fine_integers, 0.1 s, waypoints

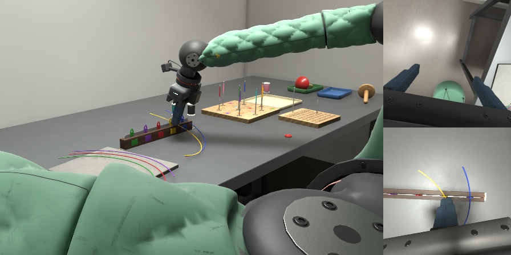R 907 -392 46, 34 3 -94, 32 -94 9, 0. L 877 235 169, 0 0 -100, 0 -100 0, 110. Camera -42 476 398, 69 -67 -28, -70 -72 1
90730,-39231,4626,30187,5235,5370,0,87654,23516,16851,-31393,-2,34,11000

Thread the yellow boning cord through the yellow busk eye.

90718,-39335,4537,30186,5213,5371,1300,87658,23523,16823,-31401,-1,19,11000
